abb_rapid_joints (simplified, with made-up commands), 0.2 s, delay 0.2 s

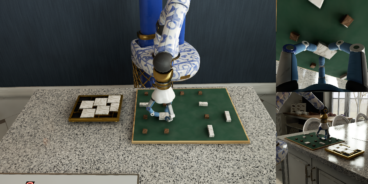R joints 7 41 -26 97 24 47 -112, 502 -215 23, 1 1 -100, 39 92 1, 37, tips 0 -24 132, 25 13 133, -25 13 133. Torso joints 523. Base. Camera 1227 -547 694, -79 25 -56, 33 94 -5
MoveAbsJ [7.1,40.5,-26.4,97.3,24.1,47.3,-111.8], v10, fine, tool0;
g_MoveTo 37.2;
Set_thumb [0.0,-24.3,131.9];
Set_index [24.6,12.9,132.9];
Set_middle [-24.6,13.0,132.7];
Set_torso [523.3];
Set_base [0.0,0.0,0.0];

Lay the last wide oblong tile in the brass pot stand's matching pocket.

MoveAbsJ [10.2,36.7,-27.5,98.5,22.2,49.7,-114.8], v200, fine, tool0;
g_MoveTo 21.3;
Set_thumb [0.0,-19.2,129.4];
Set_index [13.8,7.9,127.6];
Set_middle [-13.7,8.1,127.4];
Set_base [0.2,-0.2,0.0];
